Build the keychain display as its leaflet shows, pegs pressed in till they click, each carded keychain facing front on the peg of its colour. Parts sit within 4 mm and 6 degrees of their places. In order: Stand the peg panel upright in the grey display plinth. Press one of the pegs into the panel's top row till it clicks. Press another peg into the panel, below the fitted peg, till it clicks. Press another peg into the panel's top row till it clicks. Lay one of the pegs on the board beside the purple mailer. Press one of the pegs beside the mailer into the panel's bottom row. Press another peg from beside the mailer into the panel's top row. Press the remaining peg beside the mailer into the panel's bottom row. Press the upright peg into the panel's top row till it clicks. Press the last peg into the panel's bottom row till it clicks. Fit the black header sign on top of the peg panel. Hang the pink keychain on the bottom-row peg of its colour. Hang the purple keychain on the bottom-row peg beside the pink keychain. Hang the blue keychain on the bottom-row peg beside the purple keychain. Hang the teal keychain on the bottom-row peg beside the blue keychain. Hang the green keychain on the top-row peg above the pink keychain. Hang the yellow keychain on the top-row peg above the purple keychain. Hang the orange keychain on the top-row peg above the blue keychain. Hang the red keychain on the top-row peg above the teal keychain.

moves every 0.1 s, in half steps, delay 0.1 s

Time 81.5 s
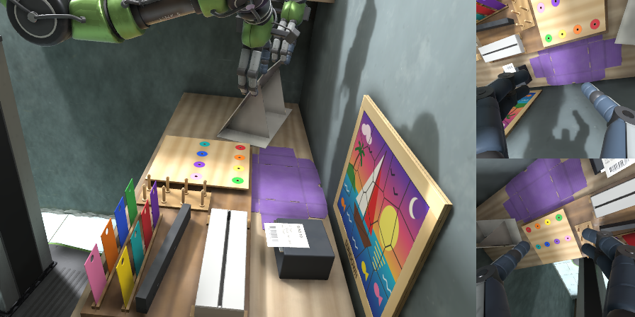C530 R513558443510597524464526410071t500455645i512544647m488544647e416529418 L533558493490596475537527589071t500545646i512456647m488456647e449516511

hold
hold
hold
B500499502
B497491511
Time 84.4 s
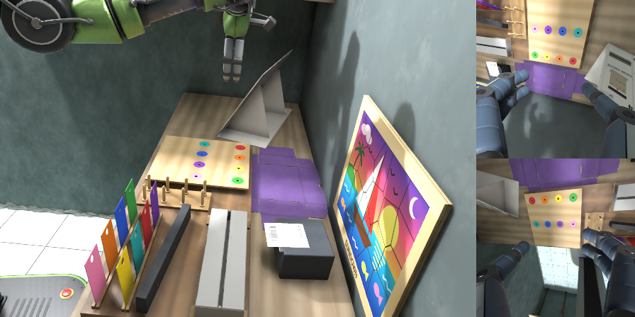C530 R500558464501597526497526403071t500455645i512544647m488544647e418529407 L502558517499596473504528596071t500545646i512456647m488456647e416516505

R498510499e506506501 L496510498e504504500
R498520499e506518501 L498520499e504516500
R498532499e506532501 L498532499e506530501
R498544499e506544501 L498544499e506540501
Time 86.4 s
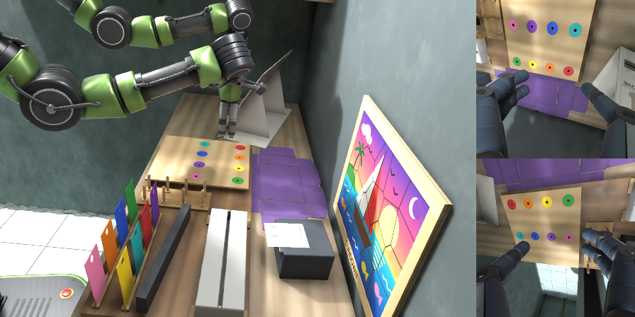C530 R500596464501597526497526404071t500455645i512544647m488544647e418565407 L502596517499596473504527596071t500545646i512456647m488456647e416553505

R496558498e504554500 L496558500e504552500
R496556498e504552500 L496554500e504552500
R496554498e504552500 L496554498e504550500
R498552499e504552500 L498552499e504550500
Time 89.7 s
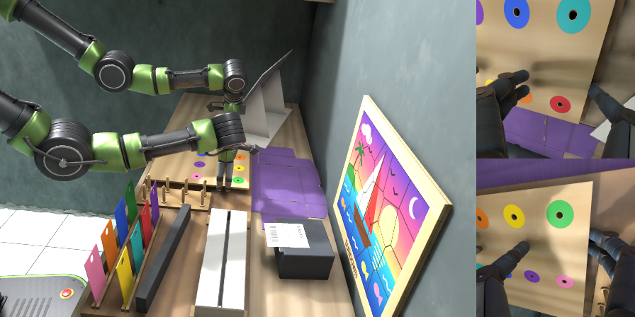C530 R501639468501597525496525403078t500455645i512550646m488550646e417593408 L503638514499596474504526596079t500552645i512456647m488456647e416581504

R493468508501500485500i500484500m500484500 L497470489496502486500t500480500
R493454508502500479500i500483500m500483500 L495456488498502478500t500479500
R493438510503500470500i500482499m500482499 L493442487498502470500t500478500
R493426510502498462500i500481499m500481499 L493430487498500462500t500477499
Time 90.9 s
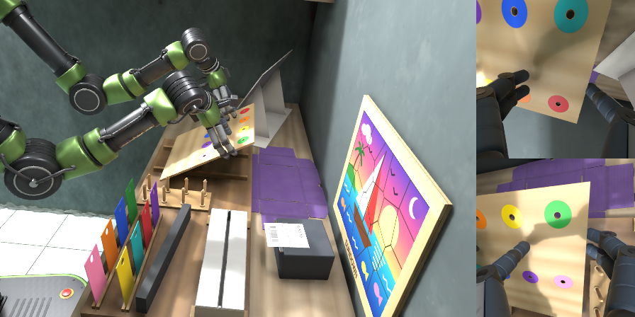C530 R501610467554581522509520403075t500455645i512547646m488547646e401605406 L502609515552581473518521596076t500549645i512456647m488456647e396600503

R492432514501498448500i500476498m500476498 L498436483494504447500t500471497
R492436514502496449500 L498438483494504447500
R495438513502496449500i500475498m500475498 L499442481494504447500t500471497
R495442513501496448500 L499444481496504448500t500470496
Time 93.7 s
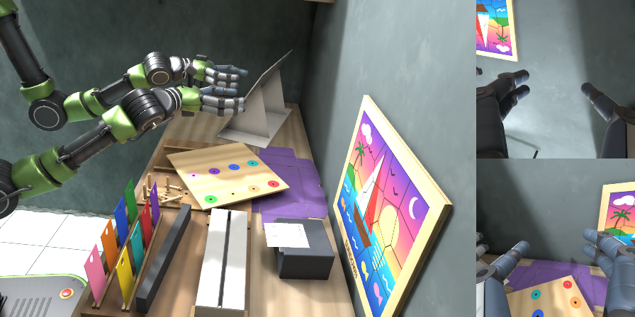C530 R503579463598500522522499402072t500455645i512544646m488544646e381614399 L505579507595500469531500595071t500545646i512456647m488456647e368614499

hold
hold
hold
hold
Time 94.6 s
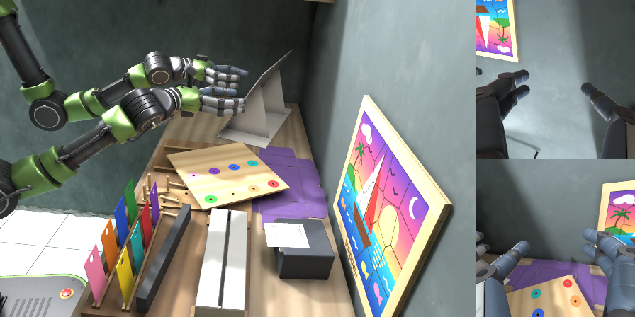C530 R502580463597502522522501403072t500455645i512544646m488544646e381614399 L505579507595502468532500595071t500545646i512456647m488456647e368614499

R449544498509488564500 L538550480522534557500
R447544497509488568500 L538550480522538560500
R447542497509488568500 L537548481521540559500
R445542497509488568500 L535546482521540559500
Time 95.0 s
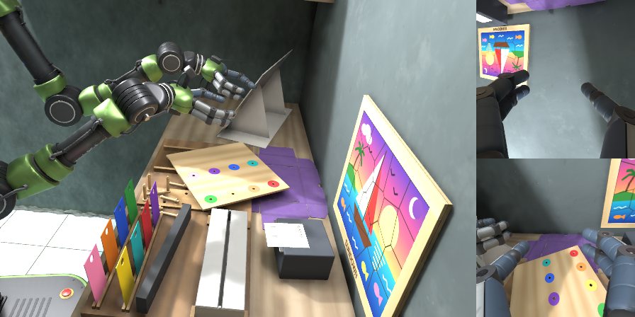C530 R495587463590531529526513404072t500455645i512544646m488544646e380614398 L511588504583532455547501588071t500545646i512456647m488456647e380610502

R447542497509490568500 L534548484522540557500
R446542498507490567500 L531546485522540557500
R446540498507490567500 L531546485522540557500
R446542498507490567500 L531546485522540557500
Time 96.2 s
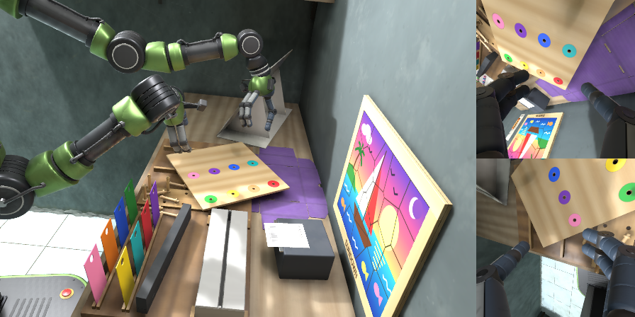C530 R471607463518586547509546412072t500455645i512544646m488544646e391611398 L522611497494587450577535554071t500545646i512456647m488456647e426565506

R485510499
R491504500501498510500 L491504495505504507500
L492502498
hold
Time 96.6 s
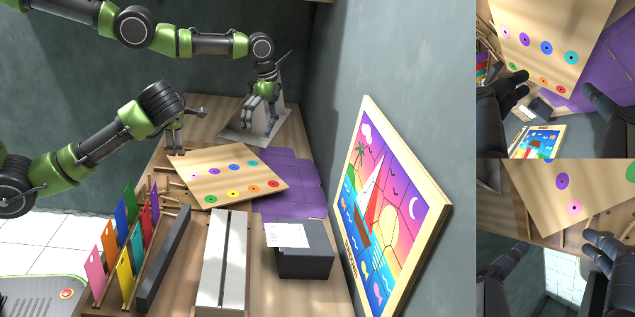C530 R468610463507587548505548412072t500455645i512544646m488544646e392611398 L522613496483587455577541550071t500545646i512456647m488456647e432549505

hold
R498500499
hold
hold
hold
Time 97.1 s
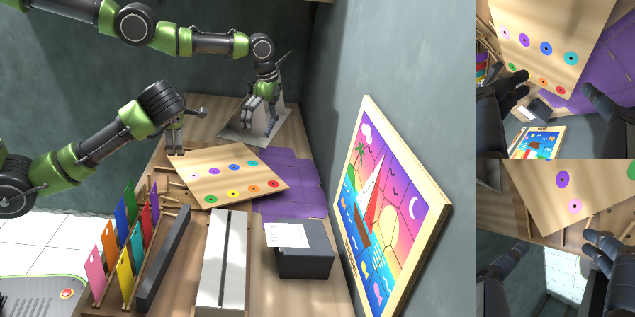C530 R468610463506587548505548412072t500455645i512544646m488544646e392610398 L522614496483588455577540550071t500545646i512456647m488456647e432548504

R498500499
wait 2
R524508493500500496500 L484502505497488501500
R551518485499500490500 L473508508497476501500
R576526477498500487500 L463516514496464503500
R597532473499498486500 L453520516496454500500
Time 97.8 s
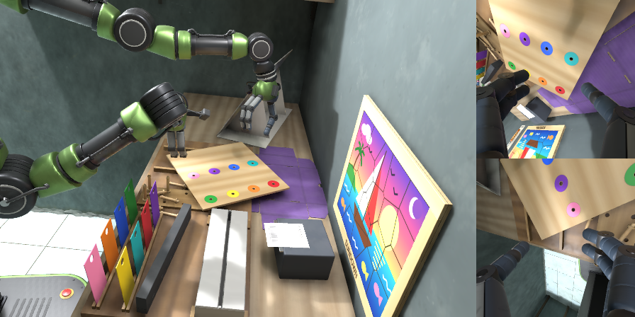C530 R471611462508587548506548412072t500455645i512544646m488544646e393610398 L521614497485587454574541553071t500545646i512456647m488456647e430554505

R616538467499498481500 L442520519494444499500
R631542459498498478500 L430522521495436497500
R639544457497498476500 L422522519493434496500
R642544456497498476500 L417522519493432496500
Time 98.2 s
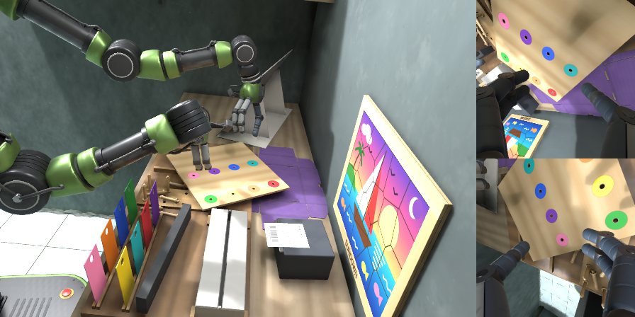C530 R488617457515587547511546412072t500455645i512544646m488544646e402606397 L514617499499586449557542571071t500545646i512456647m488456647e419576505

R642544456497498476500 L415520518493432496500
R610534464497500480500 L414520520493432496500
R567520477 L413520519493432496500
L411520518494432494500
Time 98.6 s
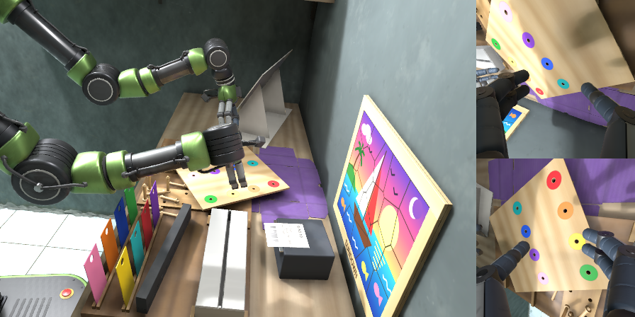C530 R510624451525585547518543412072t500455645i512544646m488544646e415597396 L502621503521584450528544585071t500545646i512456647m488456647e404594505

L412520516494434494500
L430514512496448495500
L458508507496468498500
hold
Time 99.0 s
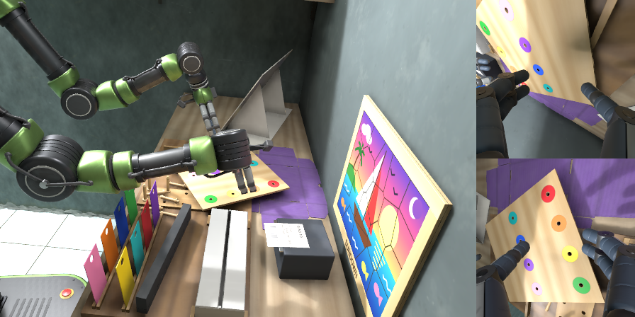C530 R514625449527585546518542411072t500455645i512544646m488544646e417596396 L489624506540582458497547588071t500545646i512456647m488456647e388605503

R500500500 L495502502
hold
hold
hold
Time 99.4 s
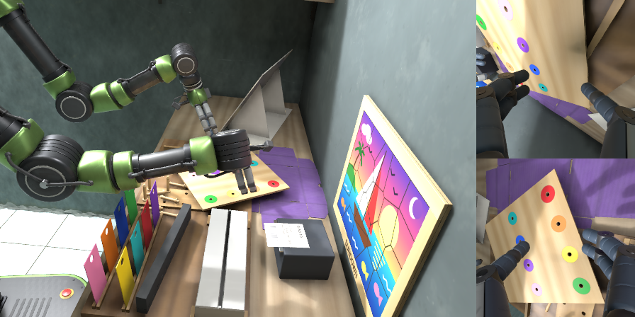C530 R514625449527585546518542411072t500455645i512544646m488544646e417596396 L487625506543581460492547588071t500545646i512456647m488456647e386607502

hold
R497496501
R497496501
hold
L498498499
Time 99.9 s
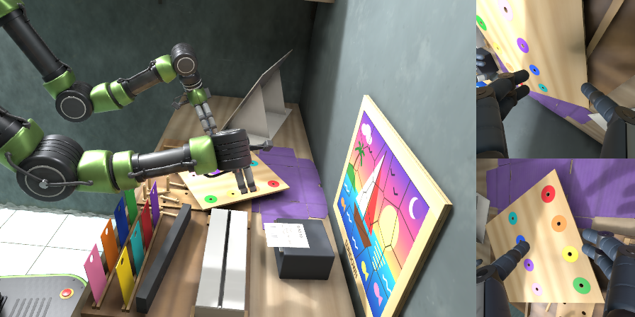C530 R514625449527585546518542411072t500455645i512544646m488544646e417596396 L487625506543581460492547588071t500545646i512456647m488456647e386607502

hold
hold
R498514499 L499514497
R496532498 L501532498
R496548498 L499550497
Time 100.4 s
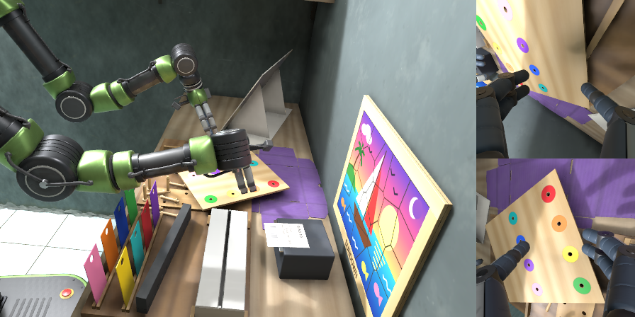C530 R514626450527585546518542411072t500455645i512544646m488544646e417596396 L487626506543581460492547588071t500545646i512456647m488456647e386607502

R496552498 L498554499
R498548499 L498548499
R497536501 L499538497
R494522506 L502522492
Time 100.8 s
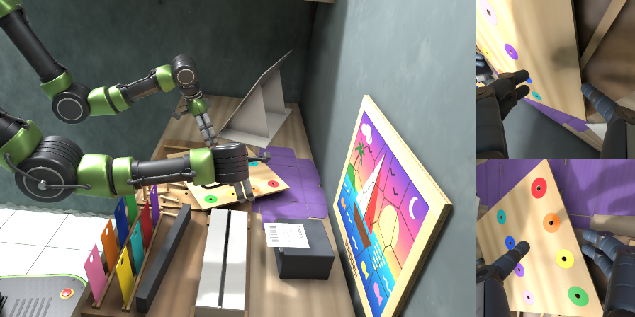C530 R514634449527585546518542411072t500455645i512544646m488544646e416596396 L487634506542581460492547588071t500545646i512456647m488456647e384608502

R491510513 L505510487
R491502518 L506500480
R491498520 L507496479
hold
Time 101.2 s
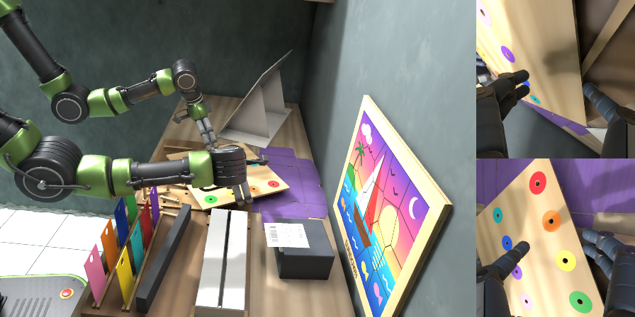C530 R513636451527585546518542411073t500455645i512544646m488547646e415597396 L488636504543581460492547588074t500547645i512456647m488456647e383608501

hold
R496500507m500492501 Lt500494500
Rm500490501 Lt500493500
Rm500488501 Lt500491500
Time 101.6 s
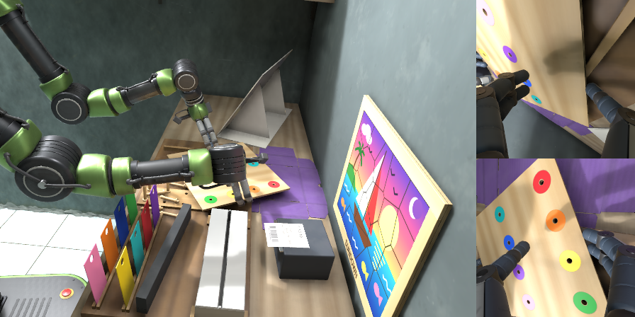C530 R513636452528585545518541411076t500455645i512544646m488552646e415597397 L488636503543582461492547588077t500550645i512456647m488456647e384608501

Rm500486501
Rm500485501 Lt500490501
R495496504m500483500 L499498493t500489501
R494492506m500482500 L499494493
R494488506m500481500 L500490491t500488500
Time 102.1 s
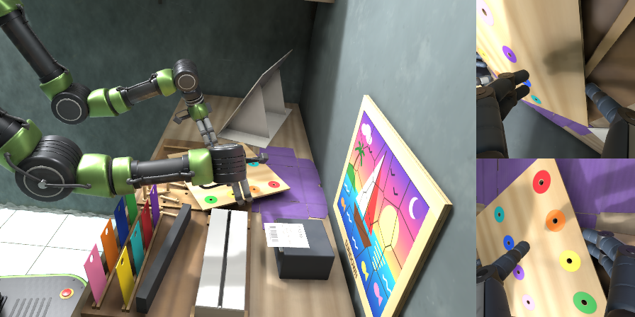C530 R513636452528585545518541411076t500455645i512544646m488551646e415597397 L488636503543582461492546588076t500549645i512456647m488456647e384608501

R494484506m500480500 L499484493t500487500
R494484511m500478500 L494482494498500499500
R493484517503498499500m500477499 L483484498497498496500t500486500
R494488528503496499500m500476499 L466488500497494496500t500485500
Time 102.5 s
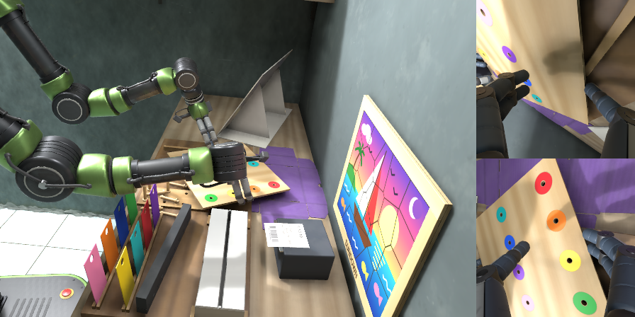C530 R513634452528585545518541411075t500455645i512544646m488551646e415597397 L488634503542582461491546588075t500549646i512456647m488456647e384608501

R493492539504494497500m500475499 L448494504496492495500
R490494552504492497500m500474498 L432494504495488493500t500484499
R487496559505492496500m500473498 L422496506493488492500
R485496567505492496500m500473498 L416496505494486490500t500484499
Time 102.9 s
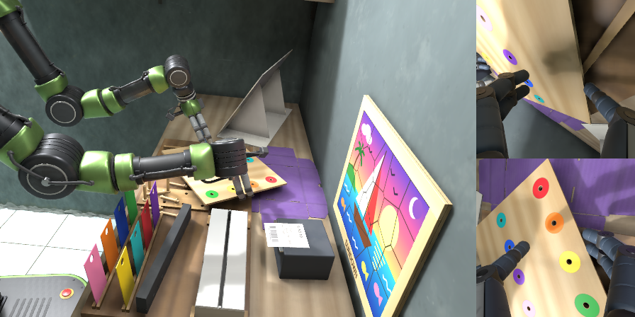C530 R513633456528585546521541411075t500455645i512544646m488549647e416596398 L481633505546581463488547587074t500548646i512456647m488456647e378611501

R483498570505492496500m500472497 L414496504494486490500
R482496572505492496500m500471497 L416496500494486490500t500484499
R481498574505492496500 L419496499494486490500
R479498573504492497500m500471496 L427496497494486490500
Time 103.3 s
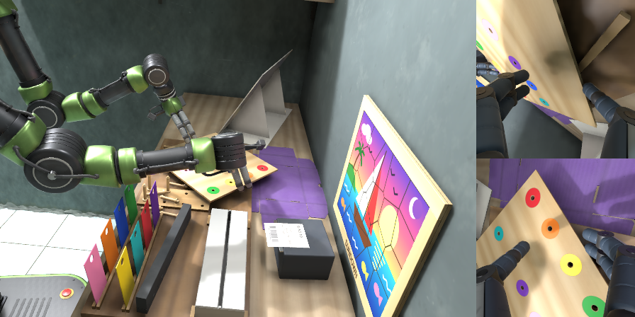C530 R512633465528583548527541413074t500455645i512544646m488547647e416595402 L468633507552578466482549585073t500546645i512456647m488456647e363616500

R478498570504492497500 L434498496494488490500
R479500557m500472496 L449500493496490491500
R481504544 L464502492
R484508530m500473496 L481506492497498494500
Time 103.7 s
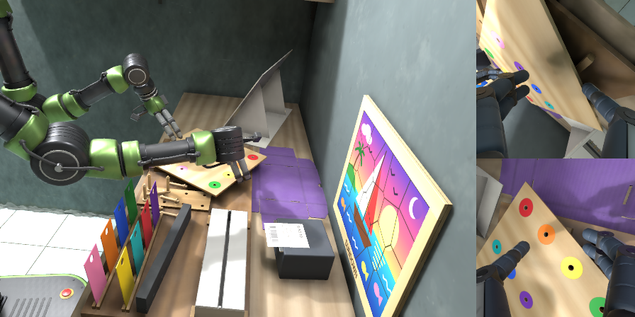C530 R510633475528582550532541414072t500455645i512544646m488545647e417593406 L457633508558575469477552582072t500545645i512456647m488456647e351618498

R488512518504500502500m500473496 L493508492t500485500
R489512512 L502510492
hold
R489504508 L507502492t500485500
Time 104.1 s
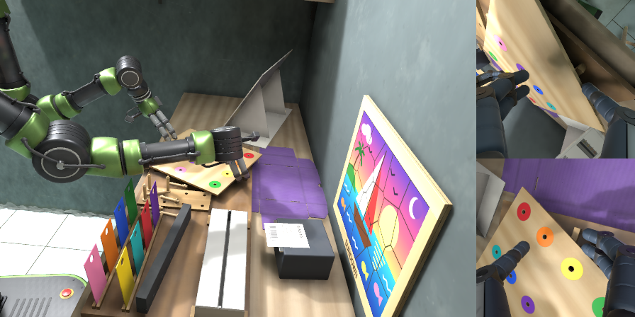C530 R510635478529582550533541415072t500455645i512544646m488544647e417593407 L453635508560575470475552582072t500545645i512456647m488456647e346618497

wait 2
L507498492
hold
Rm500475495
R491498504 L506498494
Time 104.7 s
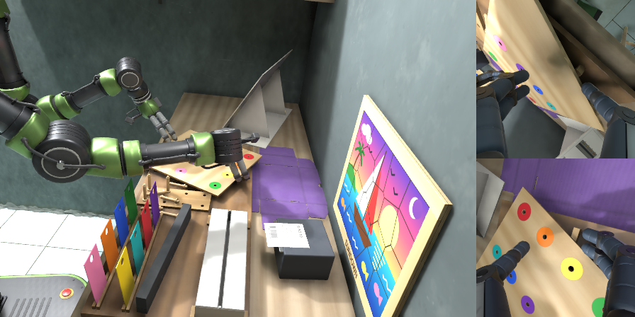C530 R510636478529582550533541415072t500455645i512544646m488544647e417593407 L453635508560575470475552582071t500545646i512456647m488456647e346618497

R496500500m500475496 L501498498
R504498493 L493498505
R517498486 L482498513t500486499
R522496485m500480496 L475498514499504497500t500488499
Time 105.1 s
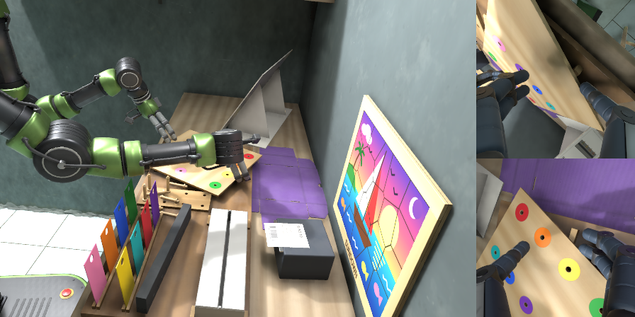C530 R510636477528582551533541415069t500455645i512544646m488537646e418593407 L453636509560574470476553581068t500541646i512456647m488456647e345618497

R522494485501502503500m500486497 L475496514t500492499
R516484488m500496499 L479486509t500498500
R509468491m500513503 L488468505t500509500
R494456490497508505500m500520503 L515456501503510504500t500512500
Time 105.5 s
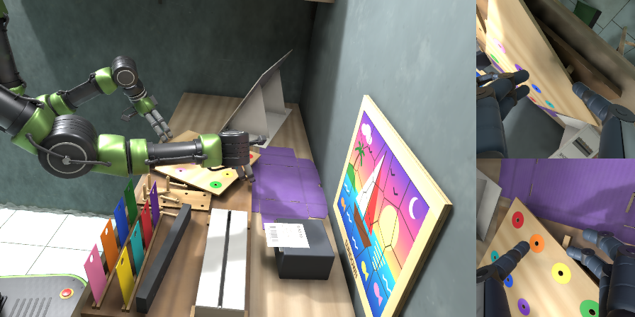C530 R514635475528582551532542415061t500455645i512544646m488522643e421590407 L449635511560574469478553582059t500533645i512456647m488456647e342618497

R469454481494524515500m500519502 L562458499509528512500t500511500
R443464471490542527500m500512501 L609468495517548523500
R420478464490556535500 L643480491522562530500
R411486459488564539500 L661486489525568534500
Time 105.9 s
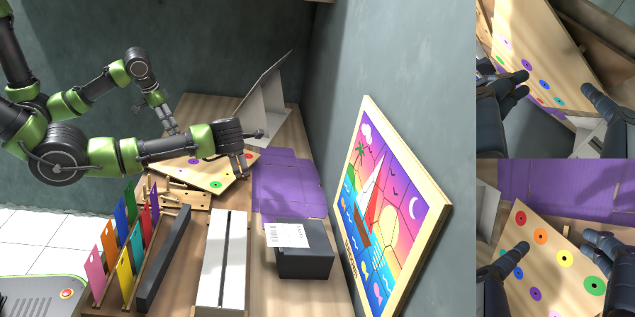C530 R509629472527586544517541410071t500455645i512544646m488543646e416594406 L459629511549579464487547587071t500544645i512456647m488456647e355617499

R403492457489566542500 L665490489525570534500
R401492456489566542500 L663492488525572534500
R400494458489566542500 L659492488526570532500
R413494462490558535500 L648492487525568529500
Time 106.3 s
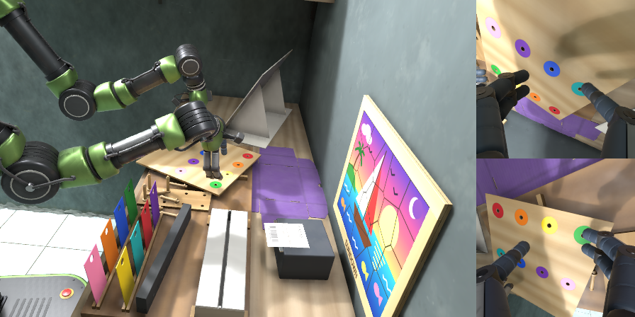C530 R494628465520593530476534409072t500455645i512544646m488544647e402605404 L485629509518591462515536592072t500545645i512456647m488456647e388606503

R441496475492540523500 L627492487521558525500
L609494488518552521500
L592496490516544517500
L564496491512532511500
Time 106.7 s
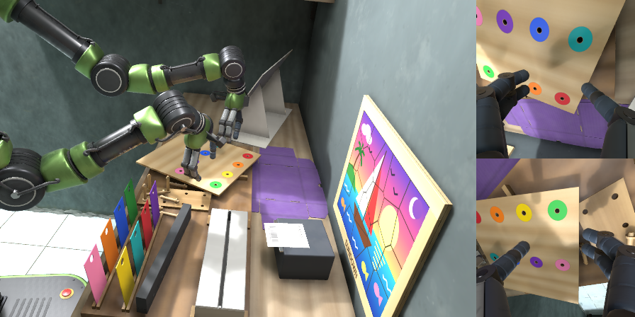C530 R485628461514596523453526416072t500455645i512544646m488544647e394609403 L505628507493595471540530587072t500545645i512456647m488456647e414584502

hold
hold
hold
hold
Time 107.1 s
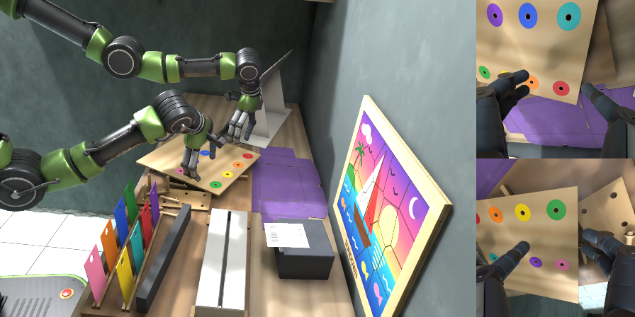C530 R485628461513597522452526416072t500455645i512544646m488544647e394609403 L511628507486596476548528583072t500545645i512456647m488456647e424570501

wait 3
R498500499
R498500499
hold
hold
R499514502502498501500 L493514505500498500500
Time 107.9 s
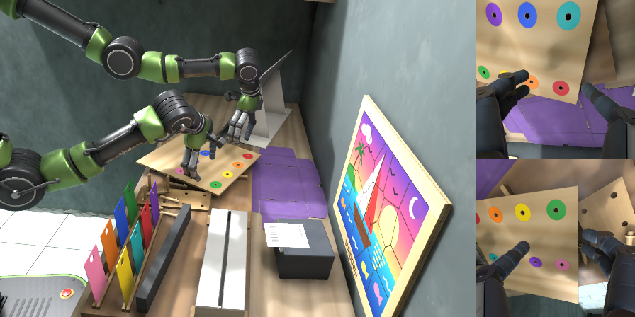C530 R485628461513597522452526416072t500455645i512544646m488544647e394609403 L511628507487596476548528583072t500545645i512456647m488456647e423570501

R501528503502496501500 L491530509500494500500
R499544502 L488544509
R499548502500496500500 L493548505
R499544502 L495544502
